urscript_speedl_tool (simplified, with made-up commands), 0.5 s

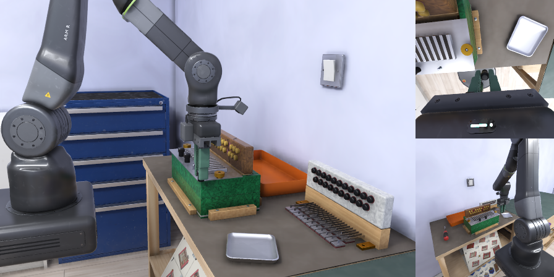R -10 260 774, 0 100 1, 33 1 -94, 17. Base. Camera 387, 0 23 97, 100 -1 0

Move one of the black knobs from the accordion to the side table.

speedl(in_tool([-0.011, 0.086, 0.178, 0.00, 0.00, 0.00]), a=5)
rq_move(255)
set_base([0.000, 0.000, 0.000])
